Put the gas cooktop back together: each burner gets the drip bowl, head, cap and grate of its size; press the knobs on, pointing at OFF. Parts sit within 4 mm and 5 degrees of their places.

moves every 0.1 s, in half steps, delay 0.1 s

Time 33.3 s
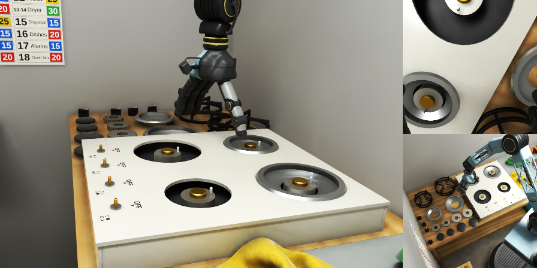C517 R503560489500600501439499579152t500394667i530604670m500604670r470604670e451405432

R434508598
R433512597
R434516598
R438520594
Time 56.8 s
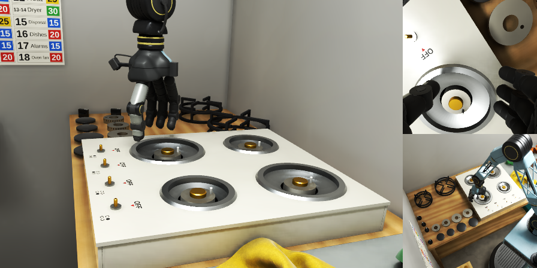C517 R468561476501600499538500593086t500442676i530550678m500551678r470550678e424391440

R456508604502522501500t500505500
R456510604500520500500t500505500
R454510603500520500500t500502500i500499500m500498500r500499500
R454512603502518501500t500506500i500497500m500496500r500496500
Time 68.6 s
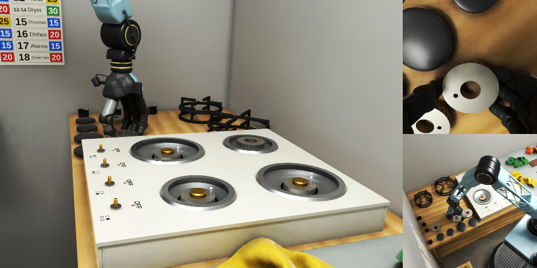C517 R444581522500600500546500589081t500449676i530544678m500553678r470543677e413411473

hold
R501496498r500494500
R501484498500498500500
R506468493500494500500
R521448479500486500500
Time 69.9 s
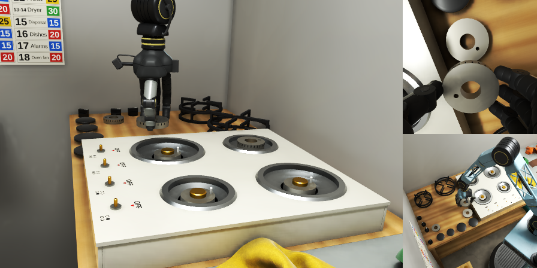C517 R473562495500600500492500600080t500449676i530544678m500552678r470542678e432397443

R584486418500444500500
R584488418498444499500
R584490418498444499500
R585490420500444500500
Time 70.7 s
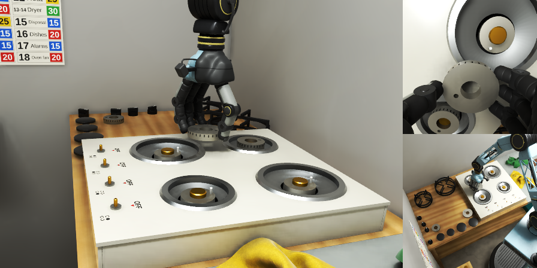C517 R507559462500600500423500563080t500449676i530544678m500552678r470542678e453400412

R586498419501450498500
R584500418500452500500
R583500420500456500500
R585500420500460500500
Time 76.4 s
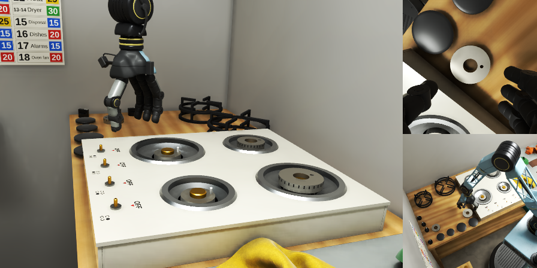C517 R453566497500600500553500585096t500439676i530559678m500559678r470559678e416396455

R502536499
hold
R498498499500500500500
hold
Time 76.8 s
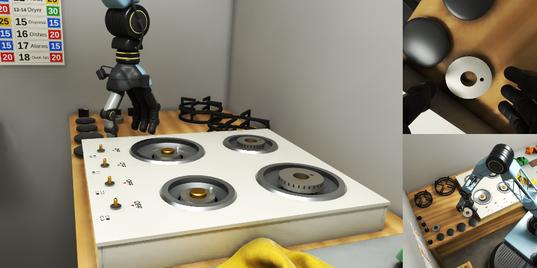C517 R452572497500600500553500585096t500439676i530559678m500559678r470559678e418399457

hold
R499518498
R497536497
R498546499
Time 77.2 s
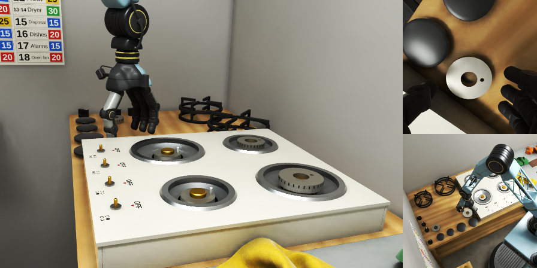C517 R452574497500600500553500585096t500439676i530559678m500559678r470559678e420401459

R499540502t500502500i500498500m500498500r500499500
R500526500t500506500i500494500m500495500r500495500
R500512500t500509500i500491500m500492500r500492500
R500502500t500511500i500489500m500490500r500489500
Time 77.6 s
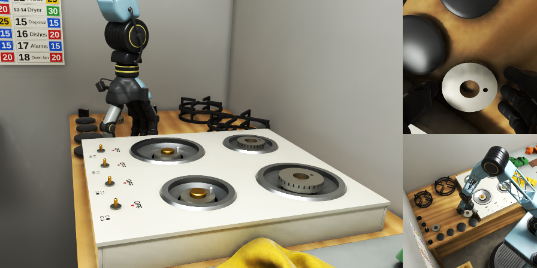C517 R452581497500600499553501585090t500442676i530555678m500556678r470556678e422405462

Ri500495500m500489500r500489500
Rt500495500i500495500m500501500r500495500
R500500500t500499500i500500501m500500499r500500499
Rt500506500i500497500m500497500r500499500
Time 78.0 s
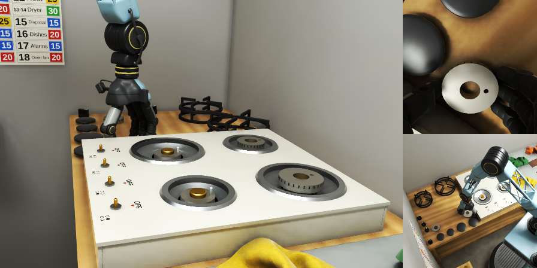C517 R452581497500600500553500585085t500445676i530547678m500553678r470546678e422405462

Rt500513499i500495500m500493500r500496500
Rt500516499i500493499m500491500r500494500
hold
Rt500515498i500494499m500487499r500493499
Rm500486499
R500496500
R501484498500502500500
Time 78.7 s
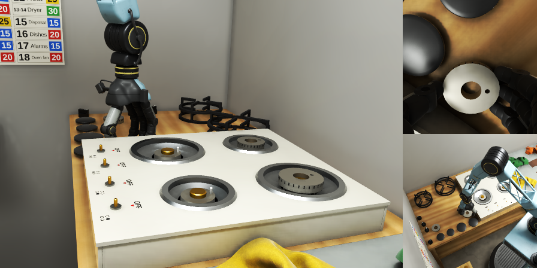C517 R452581497500600500553500585081t500449676i530544678m500553678r470543678e422405462

R501466498500504500500
R504438493500512500500
R511416484500522500500
R523406469500532500500
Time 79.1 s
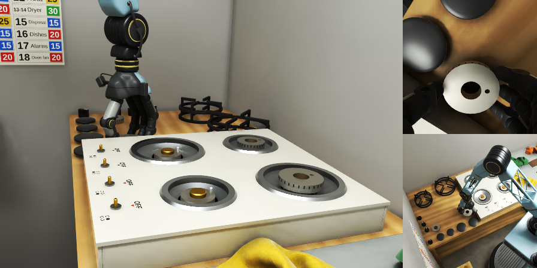C517 R453573497500600500558500581081t500449676i530544678m500553678r470543678e417397456

R535408452500540500500
R548426433499544502500
R557446418499544502500
R565472411500544500500
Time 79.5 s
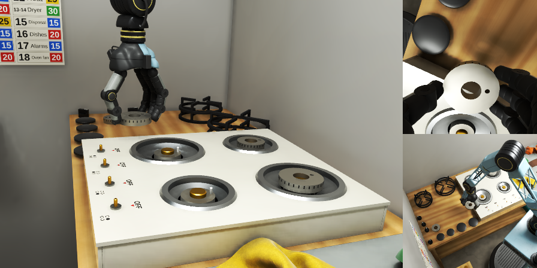C517 R460556486500600500579500562081t500449676i530544678m500553678r470543678e413388443

R566490409500544500500e518494474
R566510409498538499500e532506484
R564526414498532499500e547514489
R551538429498520499500e552522492
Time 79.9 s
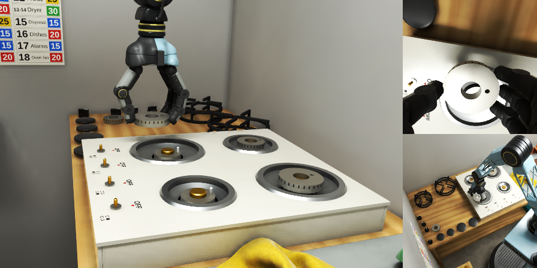C517 R474555467500600500593500537081t500449676i530544678m500553678r470543678e420388438

R535538450e547522497
R515524475e527516499
R506508493e508506502
R500500500500500500500e499500502
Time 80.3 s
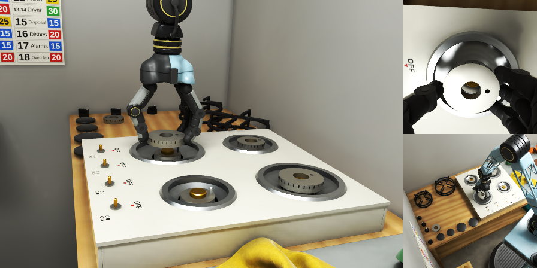C517 R480561458500600500595500531080t500449676i530544678m500553678r470543678e427391437

Re498500501
R500498500
R500500500
R501512502501500498500
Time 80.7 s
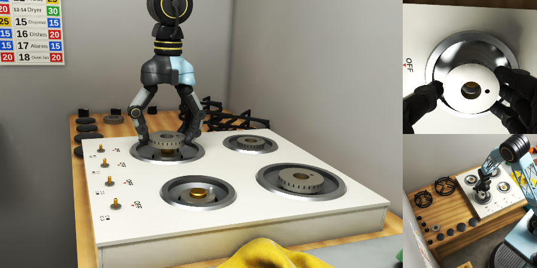C517 R480561459500600500595500531080t500449676i530544678m500553678r470543678e427391438

R505528506
R503530505499500498500
R501524502t500511499i500496500m500490500r500495500
R500512500t500504500i500499500m500497500r500498500
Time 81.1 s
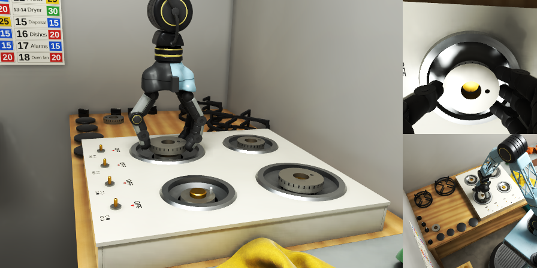C517 R481566459501600499595500531081t500449676i530544678m500553678r470543678e430395441

R502506501t500499500i500501500m500501500r500501500
R502500501
R502496501i500501500m500501500r500501500
R502490501t500499500i500501500m500501500r500501500
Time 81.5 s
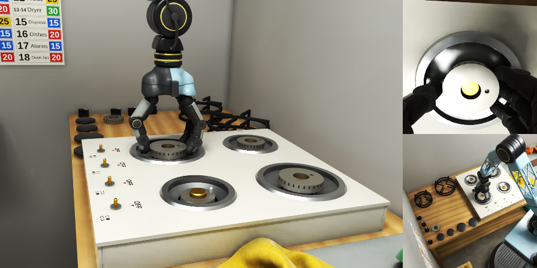C517 R481568459501600499595499531084t500447676i530545678m500554678r470545678e430395441

R502482501t500497500i500503500m500503500r500503500
R500472500t500494500i500509500m500506500r500509500
R500470500t500493500i500511500m500507500r500512500
R498478499t500496500m500504500r500509500
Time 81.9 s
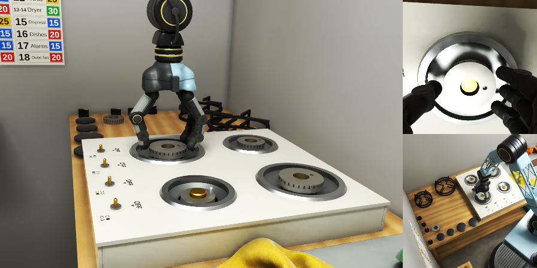C517 R481563460501600500595499531092t500443676i530550678m500558678r470550678e427392439

Rm500501500
R500500500i500502500m500498500
Rm500497500
R498498501t500502500i500498500m500499500r500498500
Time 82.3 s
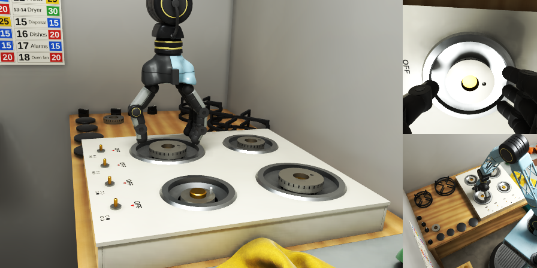C517 R481562460501600499595499531096t500441676i530556678m500560678r470557678e426392439

R484492518t500505500i500495500m500497500r500495500
R469486537t500504500m500494500
R449488560t500503500i500495500m500490500r500495500
R435492575t500504500i500495500m500495500r500495500
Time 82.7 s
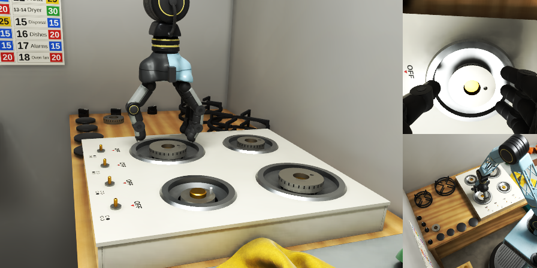C517 R477560464501600499595499531088t500444676i530552678m500555678r470552678e421390441

R428498585t500504500m500495500
R427502587t500504500m500497500
R428504585502500501500t500502500m500498500
R428506583t500507500i500496500m500496500r500496500
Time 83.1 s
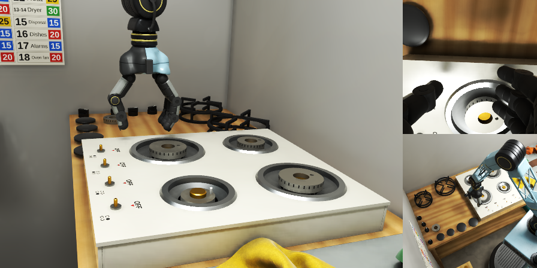C517 R463560482501600499595499531078t500448676i530548678m500549678r470548678e411391450

R428508583t500501500i500499500m500499500r500499500
R428510585t500501500
R428512585t500499500i500501500r500501500
R430512584i500501500r500501500
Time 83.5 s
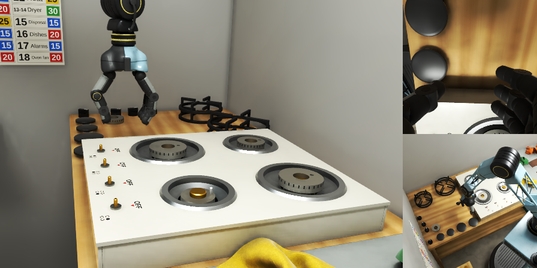C517 R448561499501600500595499531074t500450676i530547678m500548678r470547678e401393459

R428514583e449522548
R428516585
R428518585
R431520582
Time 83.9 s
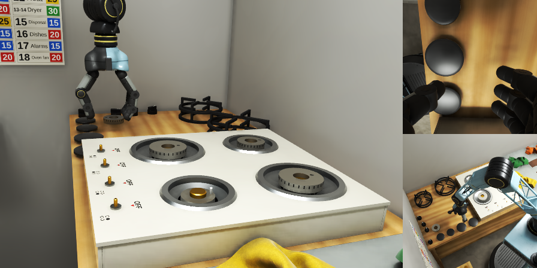C517 R433564516501600500595499531074t500450676i530547678m500548678r470547678e390398468

R431524582
R431526580
R443528567
R459526549
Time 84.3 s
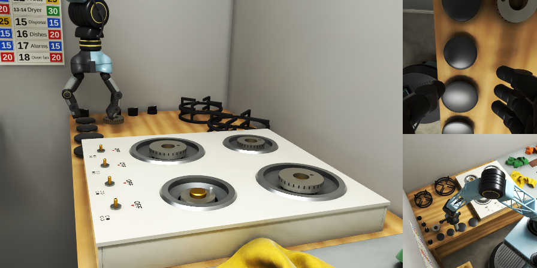C517 R419569533501600500595499531074t500450676i530547678m500548678r470547678e382406477

R478516525
R491506508
hold
hold
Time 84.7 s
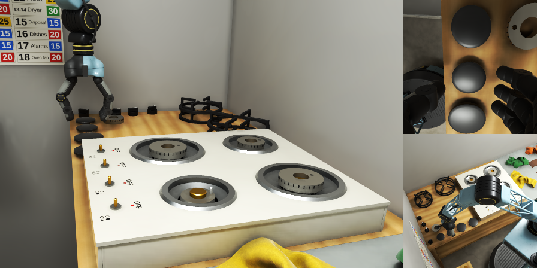C517 R414573537501600500595499531074t500450676i530547678m500548678r470547678e380408479

hold
R500500500
R499512502500506500500
R497534503500516500500
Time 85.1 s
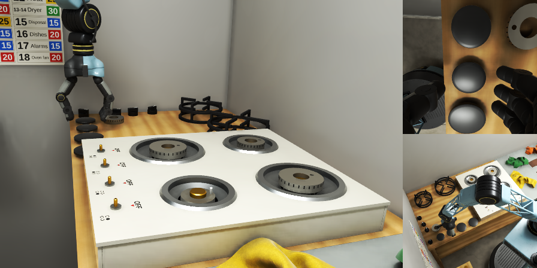C517 R414573538501600500596499530074t500450676i530547678m500548678r470547678e380408480

R496548505500518500500
R499544502
R500526500
R501512498
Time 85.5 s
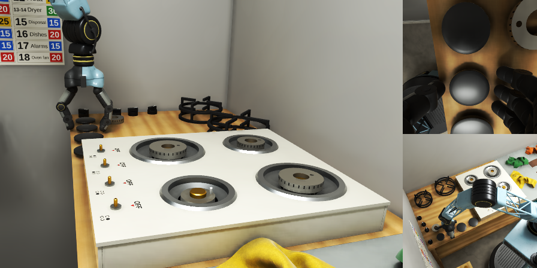C517 R414581538501600500598499522074t500450676i530547678m500548678r470547678e381414485

hold
Rr500501500
hold
Rt500503500i500497500m500497500r500497500
Rt500506500
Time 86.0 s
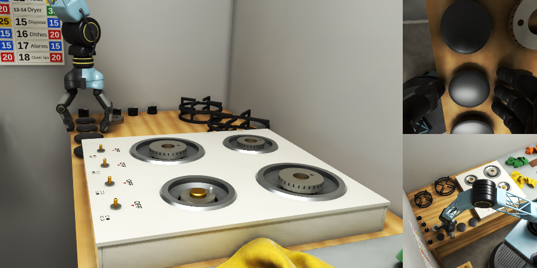C517 R414582538502600500598498522074t500451676i530547678m500548678r470547678e380414485

Rt500513498i500493499m500493499r500493499
Rt500521496i500489499m500488499r500488499
Rt500522496i500489499m500488499r500489499
Rt500520496m500492499
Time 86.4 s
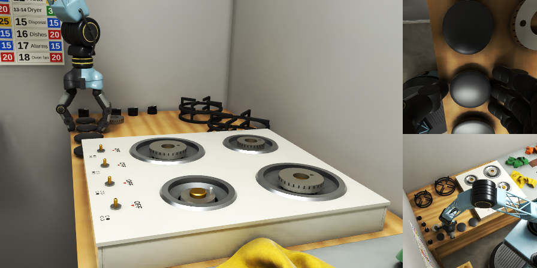C517 R413582538502600500597499522060t500457676i530537677m500541677r470537677e380414485

hold
hold
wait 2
R508486500
R513468498
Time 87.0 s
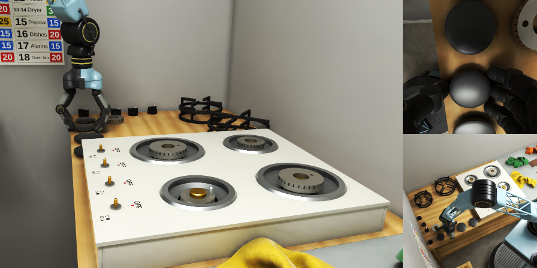C517 R413582538501600500597499522059t500458676i530534677m500540677r470534677e380414484

R531442488t500522495i500493499m500485498r500492499
R545432475t500517496i500492499m500477497r500491499
R569432464t500517496i500493499m500475496r500490498
R586446454500500500500
